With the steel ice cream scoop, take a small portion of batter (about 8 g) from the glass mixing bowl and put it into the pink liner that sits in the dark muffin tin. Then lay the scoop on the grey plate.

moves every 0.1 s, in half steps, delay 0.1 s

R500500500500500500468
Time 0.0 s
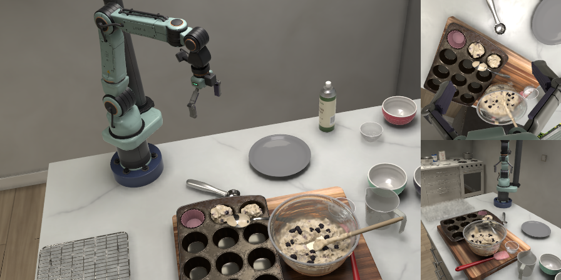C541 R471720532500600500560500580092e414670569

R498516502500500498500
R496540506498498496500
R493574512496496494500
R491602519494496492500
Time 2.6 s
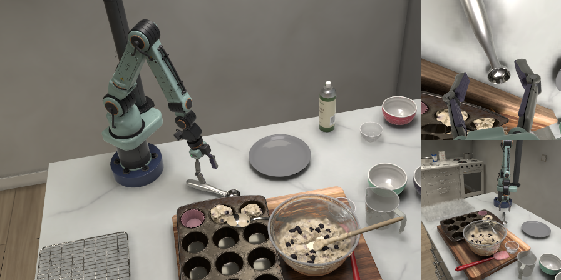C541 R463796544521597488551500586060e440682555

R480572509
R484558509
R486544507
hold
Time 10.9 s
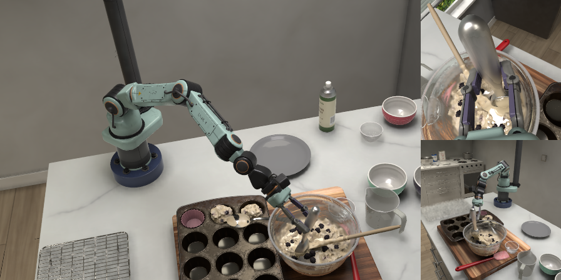C541 R526754461567557452442500419026e459710541

R444434535487522489500
R421450553483534487500
R400464566481544487500
R384474575479552487500
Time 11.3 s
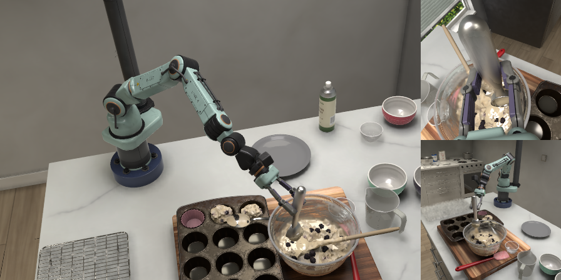C541 R517743467564548440432498427026e457697557

R376480579479554487500
R375482583477556487500
R377484585477558487500e464466612
R381484587475558487500
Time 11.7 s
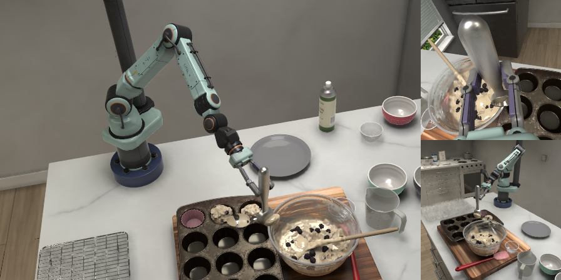C541 R498740479546536419413497450026e452688578

R387484587473556490500
R397486586467554492500
R407488586462552494500
R421490585454552497500
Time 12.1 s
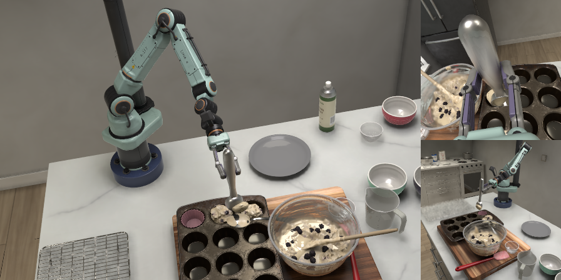C541 R480738493520521404402497479026e451690594

R431492586446550501500
R441496586442548503500
R445502585442548503500
R451508581442546503500
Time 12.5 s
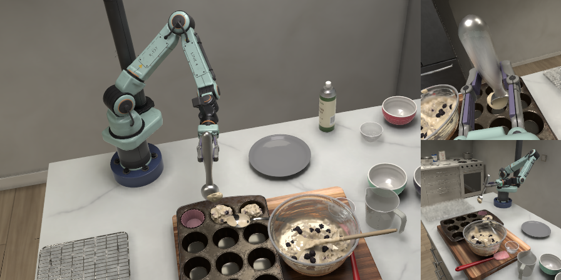C541 R468737507494493400400494507026e457707609

R454512575444544505500
R460512564452540505500
R469512552460532504500
R480508533474522501500
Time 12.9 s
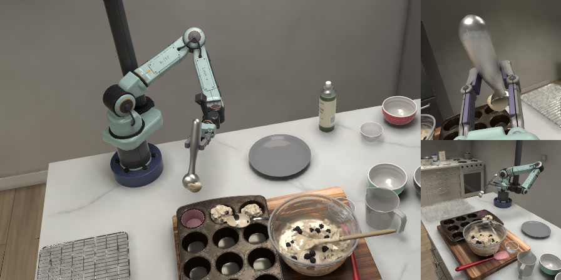C541 R461738518472465411405497531026e462726615

hold
hold
hold
R500502500
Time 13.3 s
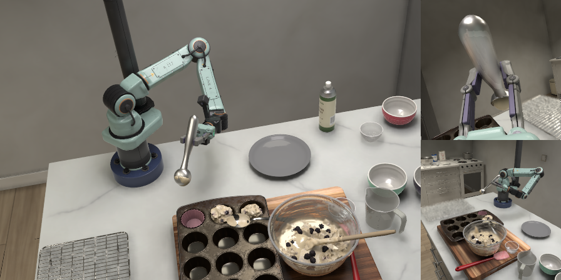C541 R459739521466458416407500538026e463730615

hold
hold
hold
hold
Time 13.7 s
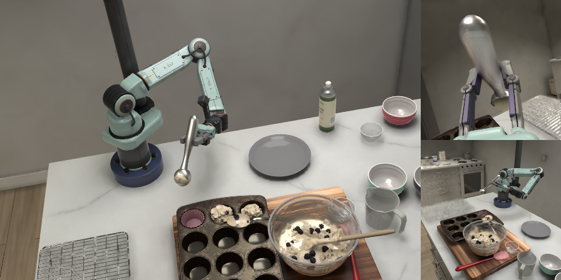C541 R459740521466458416407500538026e463730615

hold
hold
hold
hold
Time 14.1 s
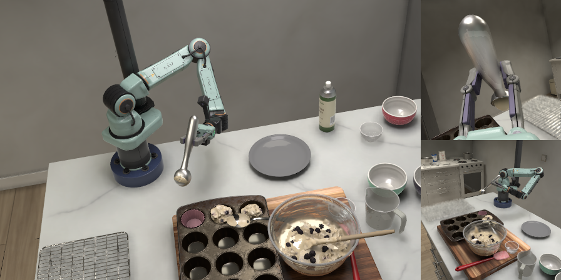C541 R459740521466458416407500538026e463730615

hold
hold
hold
hold
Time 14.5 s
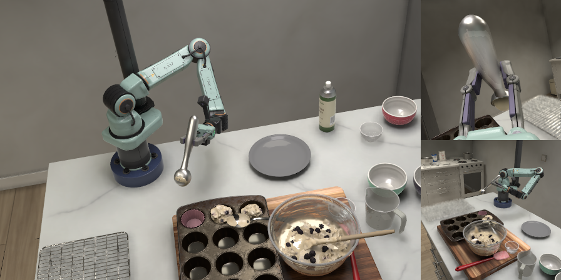C541 R459740521466458416407500538026e463730615

hold
hold
R504612504
R506726508
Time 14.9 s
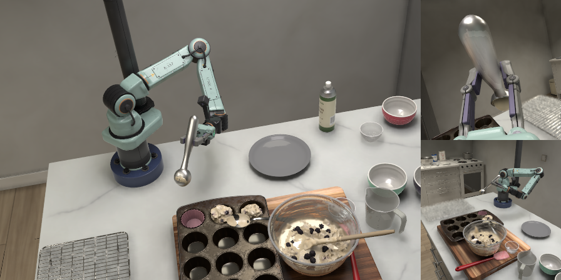C541 R459740521466458416407500538026e463732615

R500706508
R494546504
R494372500
R498330500
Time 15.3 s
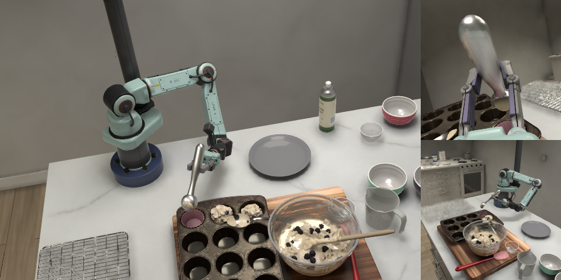C541 R460763522466457416407500538026e465745614

R498476500
R500650500
R500632500
R496464498
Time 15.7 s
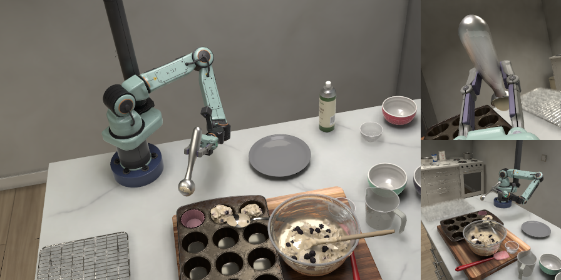C541 R460761523466457416407500537026e465750613

R494342498
R498446500
R498630500
R498704500
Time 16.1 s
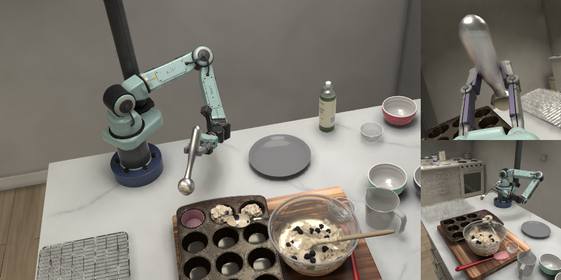C541 R460751522466458416407500538026e465742614

R492654498
R492570498
hold
hold
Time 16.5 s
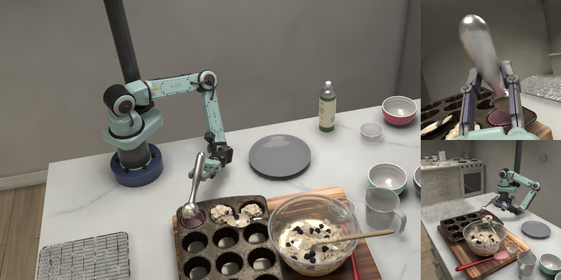C541 R459775522466458416407500538026e465758611

hold
R511354515461500516500
R516256527433500528500
R507372514469500512500
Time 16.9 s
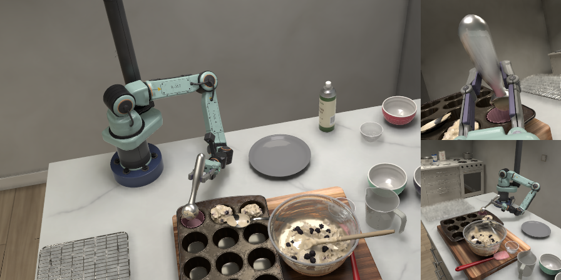C541 R460766523468450420407500538026e464756613

R494566492523500491500
R498542496514500495500
R505406516473500512500
R502448508486500505500
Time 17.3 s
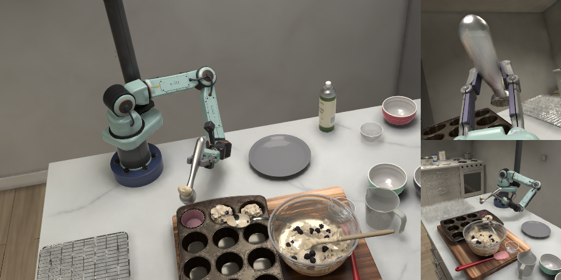C541 R460760523469446422407500537026e464755613

R493590490527500488500
R498550496514500495500
R505408516471502512500
R502448508486502505500
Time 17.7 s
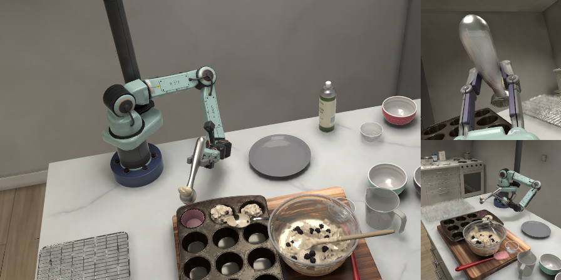C541 R460760523469446422407500537026e464755614

R491614486533502486500
R489692479557500477500
R489644487
hold
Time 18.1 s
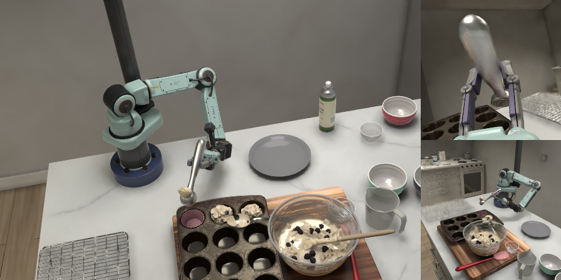C541 R460771522466456417407500538026e465756611

hold
hold
hold
hold
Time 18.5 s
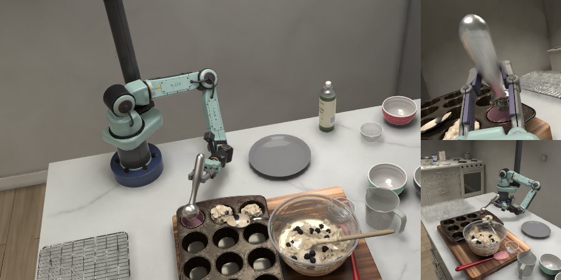C541 R459775522465461415407500538026e465755611

R500498500500500500500
hold
hold
hold
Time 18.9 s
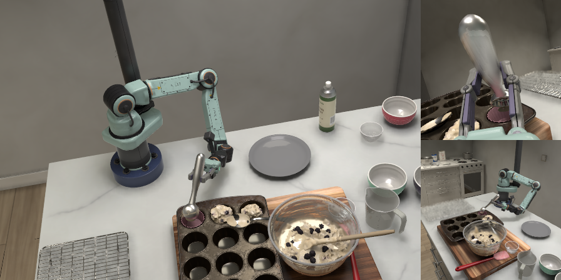C541 R459775522465461415407500538026e465755611

hold
hold
hold
hold
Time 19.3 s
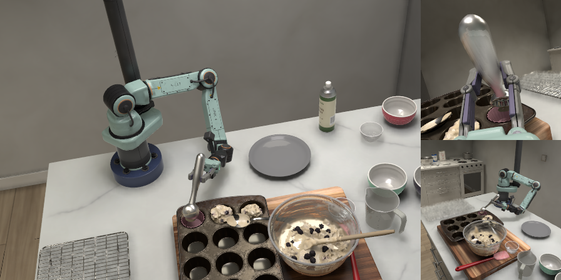C541 R459775522465461415407500538026e465755611

hold
hold
hold
hold
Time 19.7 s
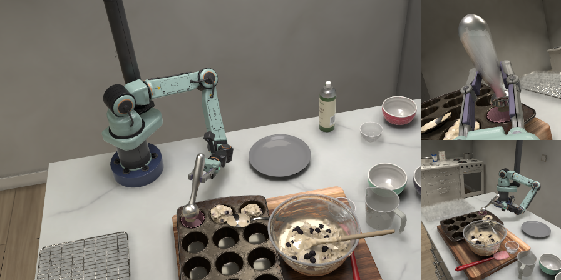C541 R459775522465461415407500538026e465755611

R502426498
R500378498
R500438500
R498536500
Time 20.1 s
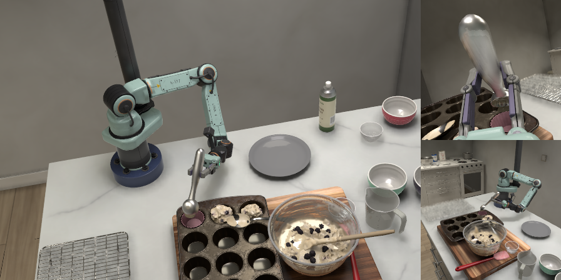C541 R460763522465461415407500538026e466745613

R500524500
R498454500
R498474500
R498558500
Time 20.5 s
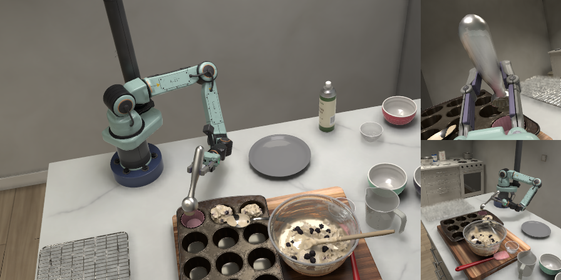C541 R460763522465461415407500538026e466745613

R500598500
R498574498
hold
hold
